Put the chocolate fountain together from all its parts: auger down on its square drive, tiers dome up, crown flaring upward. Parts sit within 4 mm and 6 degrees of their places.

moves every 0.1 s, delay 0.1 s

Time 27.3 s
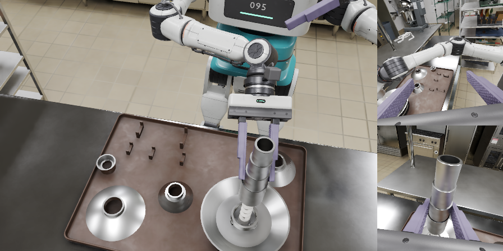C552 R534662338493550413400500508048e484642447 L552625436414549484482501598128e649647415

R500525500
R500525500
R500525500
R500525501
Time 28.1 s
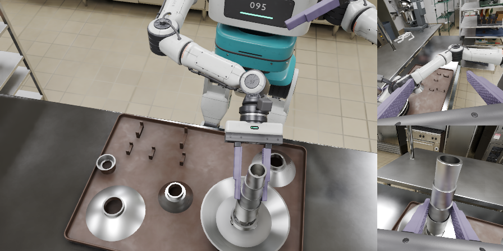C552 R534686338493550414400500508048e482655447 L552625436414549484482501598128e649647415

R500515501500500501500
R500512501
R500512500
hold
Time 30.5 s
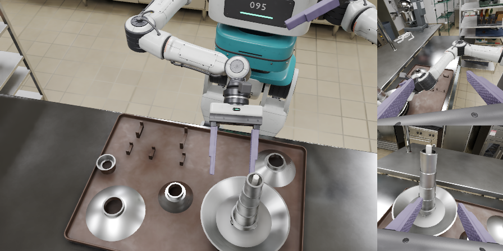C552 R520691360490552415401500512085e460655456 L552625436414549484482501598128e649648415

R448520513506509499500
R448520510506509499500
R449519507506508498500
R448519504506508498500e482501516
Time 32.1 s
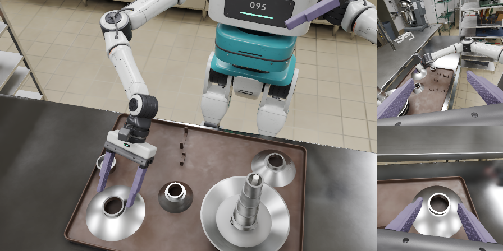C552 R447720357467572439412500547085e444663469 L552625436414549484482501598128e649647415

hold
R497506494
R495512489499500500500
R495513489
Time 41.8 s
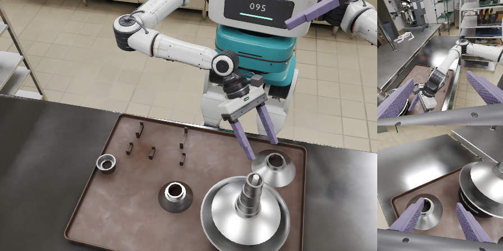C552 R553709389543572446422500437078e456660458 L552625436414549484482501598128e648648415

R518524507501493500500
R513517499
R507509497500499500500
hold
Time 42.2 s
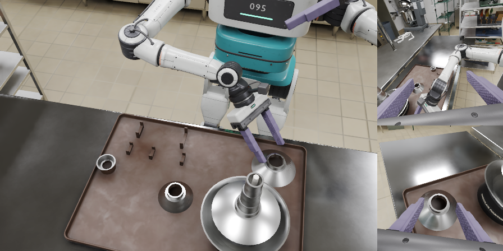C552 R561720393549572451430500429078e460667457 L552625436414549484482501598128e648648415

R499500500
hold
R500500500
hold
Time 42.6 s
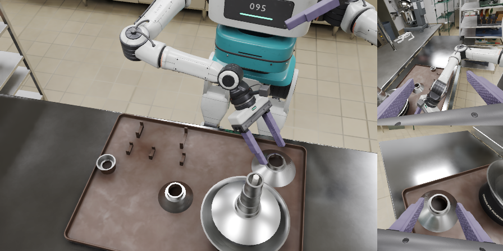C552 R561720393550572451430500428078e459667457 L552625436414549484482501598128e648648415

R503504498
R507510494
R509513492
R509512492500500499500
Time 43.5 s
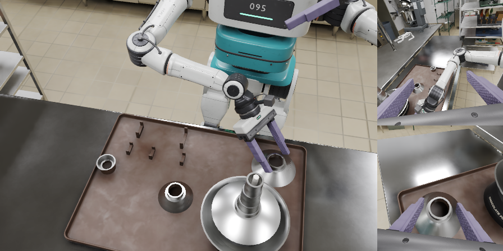C552 R565726389550572451430500428078e464671455 L552625436414549484482501598128e648648415

R500500500500500500460
R500500500500500500460
hold
R500500500500500500467
hold
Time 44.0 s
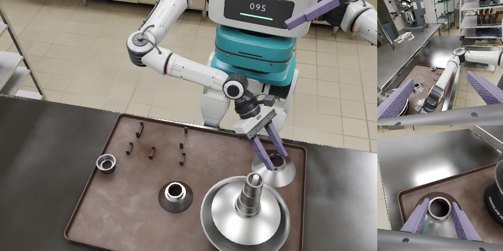C552 R565726389550572451430500428053e464671455 L552625436414549484482501598128e648648415

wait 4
R500490500
R499479500e498485499
R497466499500501500500e498477498
R495457499500503500500e496474499
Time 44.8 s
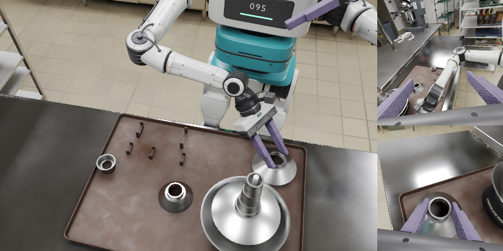C552 R565719389550572451430500429053e463665454 L552625436414549484482501598128e649647415

R493451497500506500500
R491448495500508500500
R489449493500509500500
R487449491500510500500
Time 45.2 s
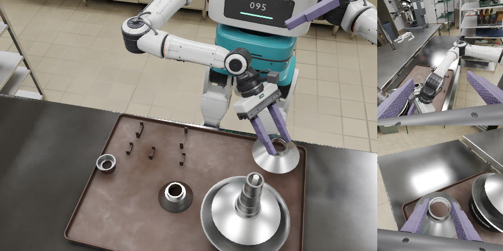C552 R561698388545572447423500436053e463653454 L552625436414549484482501598128e649648415

R486450488500510500500
R486451485499509500500
R485452482499509500500e506471502
R484453480500510500500
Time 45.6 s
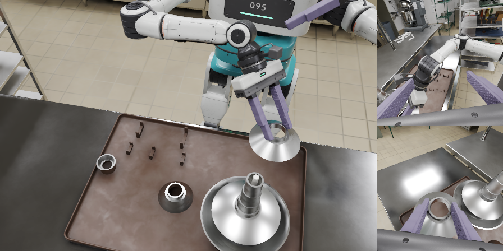C552 R555676382537572441415500447053e465641455 L552625436414549484482501598128e649647415

R483454477500510500500
R482457474499509500500
R481460469499509500500
R482464466499510500500
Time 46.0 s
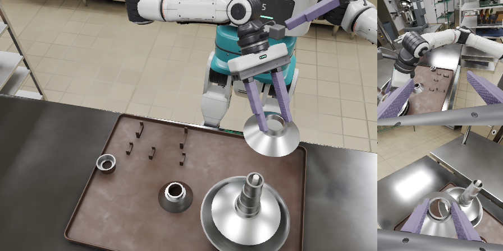C552 R547657371528572437408500460053e471631454 L552625436414549484482501598128e649647415

R481469461499510500500
R481474458499510500500
R482484456499509500500
R485492457498508500500
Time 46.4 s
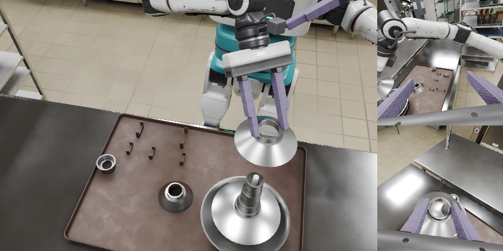C552 R539644354519573434404501474053e486626452 L552625436414549484481501598128e649647415

R488503463498506501500
R491510472499504501500
R494515483
R497516492499501500500
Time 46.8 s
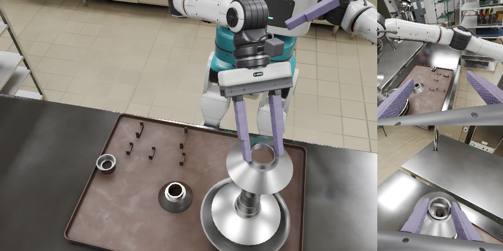C552 R535646340514572432402501481053e499627450 L552625436414549484481501598128e649647415

R498511497
hold
hold
hold
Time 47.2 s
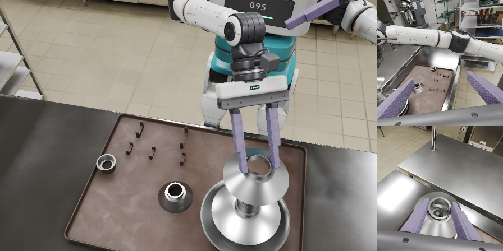C552 R534650339513572432402500482053e497629449 L552625436414549484482501598128e649647415

R501510500
R501521500
R500529500
R500532500
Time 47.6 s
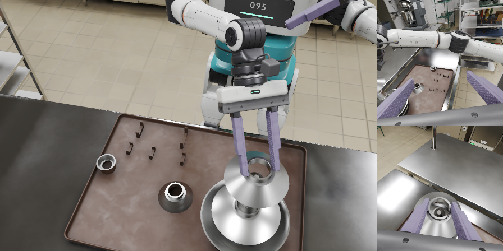C552 R534656339513572431402500482053e492633448 L552625436414549484482501598128e649648415

R500532500
R500529500
R500521501
R500514501
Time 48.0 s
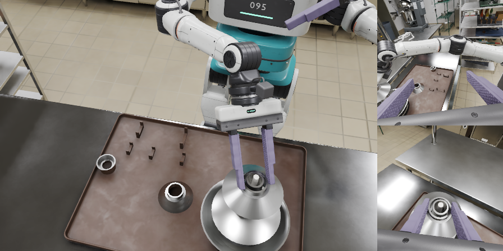C552 R534670339513572432402500482053e487639447 L552625436414549484482501598128e649648415

R500512501
R501514500
R500519500
R500523500
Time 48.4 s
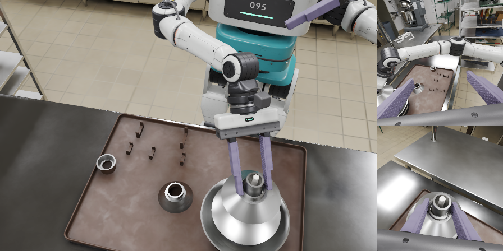C552 R535676339513572432402500482053e485642447 L552625436414549484482501598128e649648415

R500520500
R500514500
R500506501
hold
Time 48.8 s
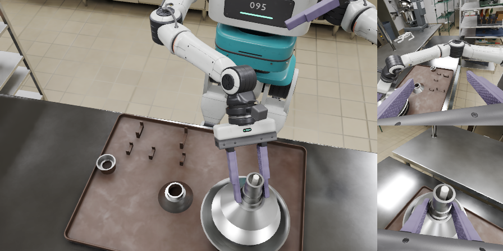C552 R534683339513572431402500481053e484645447 L552625436414549484482501598128e649647415

R500501500
hold
R500501500500500501521
hold
hold
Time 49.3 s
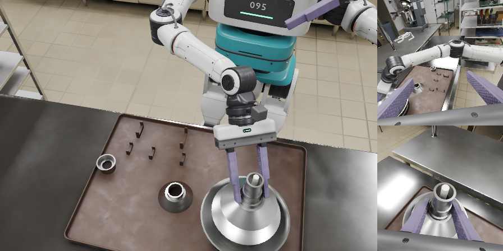C552 R534683339513572431402500482053e484645447 L552625436414549484482501598128e649648415

hold
hold
hold
hold
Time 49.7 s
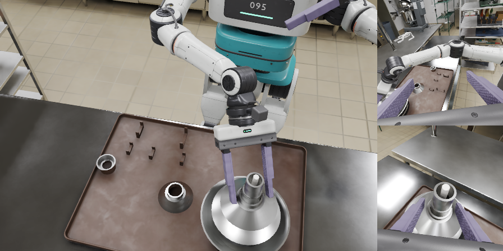C552 R534684339512572431402499482074e484645447 L552625436414549484482501598128e649648415

hold
R498494507
R495490516
R488492526500503500500
R481498532500506499500
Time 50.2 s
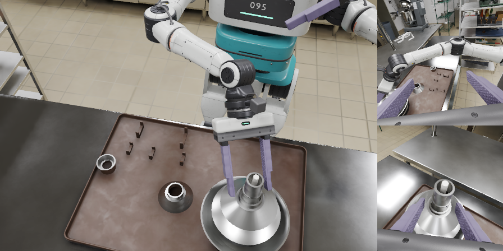C552 R532681346511572431401499483074e476643449 L552625436414549484482501598128e649648415

R474508536501508499500
R468518538501509500500
R465525536501510500500
R463530532501511500500
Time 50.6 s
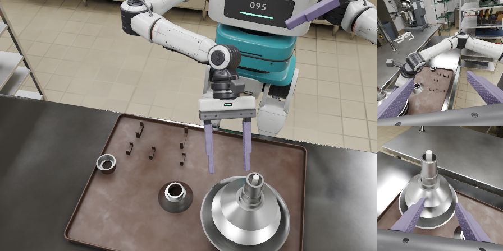C552 R521685360504571430400500494074e464643455 L552625436414549484482501598128e649648415

R462534527501511500500
R461536523501511500500
R461538517501511500500
R463539512501510500500e484515513
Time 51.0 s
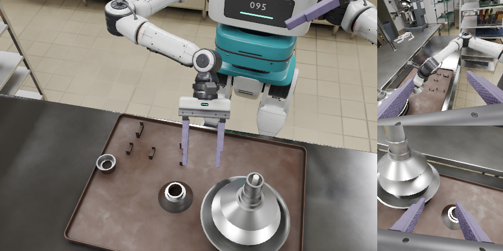C552 R502702372491572431401500513074e449652464 L552625436414549484482501598128e649648415

R467539504501509500500e490516508
R472536496500508501500e497516503
R481529491500505501500
R491519489500502500500
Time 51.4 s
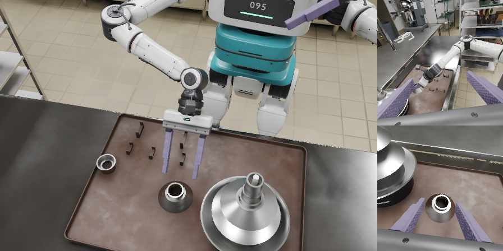C552 R490718371483572432403500524074e446658466 L552625436414549484482501598128e649647415

R496510493
R499503498
hold
hold
hold
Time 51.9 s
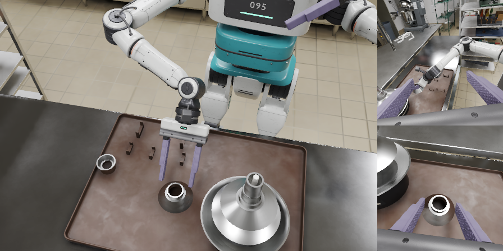C552 R489720369483572433403500524074e447660466 L552625436414549484482501598128e649647415

R499506494
R498512488
R497514488
R497510491
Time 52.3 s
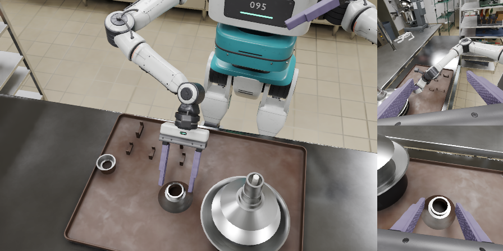C552 R488724365483572433403500525074e449662464 L552625436414549484482501598128e649647415

R499504495
R500501499
hold
R500500500500501500460
R500500500500501500460
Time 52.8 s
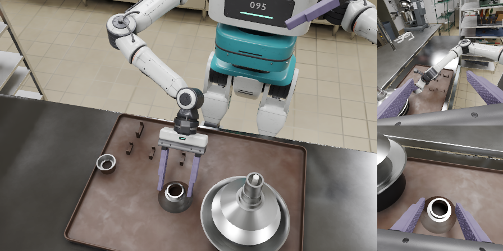C552 R488725364483572433403500525074e449663464 L552625436414549484482501598128e649647415

R500500500500500500460
hold
hold
R500500500500500500474
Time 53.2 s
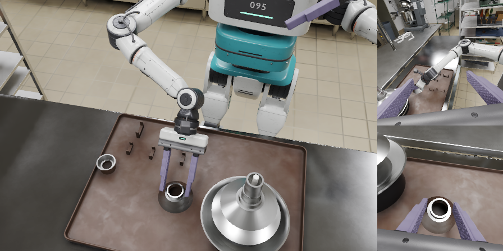C552 R488725364483572433403500525047e449663464 L552625436414549484482501598128e649647415

hold
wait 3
R500490500
R501477500
R501462501
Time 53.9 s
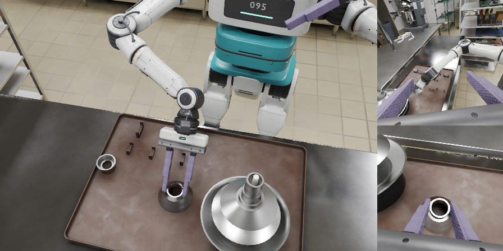C552 R488723364483572433403500525047e449661464 L552625436414549484482501598128e649647415

R503453501e498474501 Le500500500
R505447501500497500500e498472502
R508446500500494500500e498472504
R510446498500492500500
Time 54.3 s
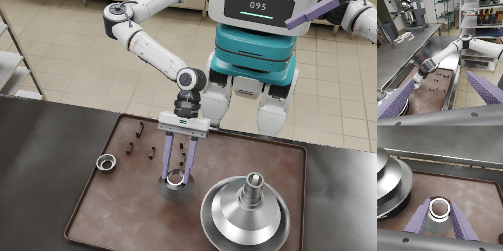C552 R490702365485572432402500522047e448649465 L552625436414549484482501598128e649648415

R513446497500491500500
R517446495500491500500
R519447493500490500500
R522449490500490500500
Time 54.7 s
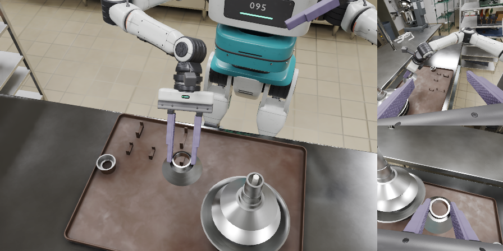C552 R496678363494572431400500508047e451639464 L552625436414549484482501598128e649648415

R525451488499491500500
R529454485499491500500
R532456482499490500500
R535461479499490500500
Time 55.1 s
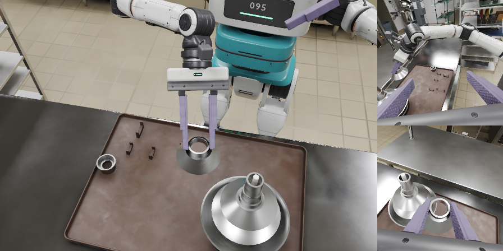C552 R508657357505572431400500494047e463631459 L552625436414549484481501598128e649648415

R538468476499491500500
R540477473499494500500
R539486472
R532497475
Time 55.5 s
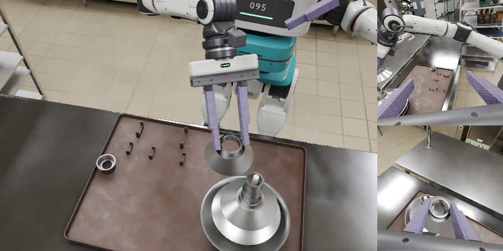C552 R525645347513573432402500482047e487626452 L552625436414549484481501598128e648647415

R523507480499500500500
R512513487
R505515493
R501510498
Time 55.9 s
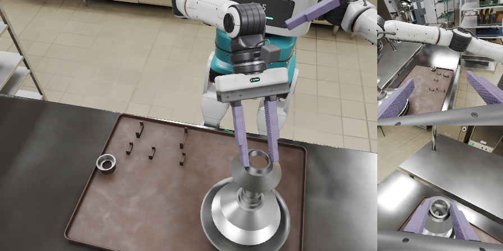C552 R534648339513572432402500481047e498628450 L552625436414549484482501598128e648648415

R500504500
R500500500
hold
hold
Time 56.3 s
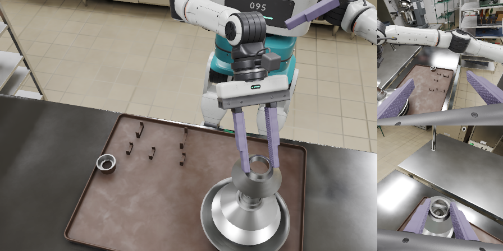C552 R534650339513572432402500482047e498629449 L552625436414549484482501598128e649648415

R500511500
R501522501500500501500
R500524500
R500519500500499500500
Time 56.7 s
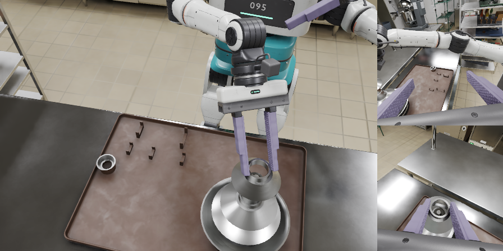C552 R534656339512572432402499482047e493632448 L552625436414549484482501598128e649648415

R500515501
R500514501
R500520500
R500525500
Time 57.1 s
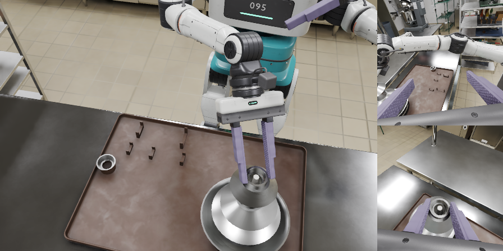C552 R534663339513572432402500481047e489636448 L552625436414549484482501598128e649648415

R500522500
R500516500
R500508500
hold
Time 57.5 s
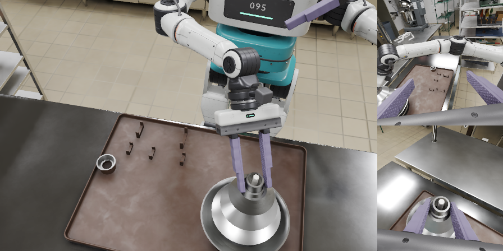C552 R534672339513572432402500481047e487639447 L552625436414549484482501598128e649648415

hold
R500501500500500500533
hold
hold
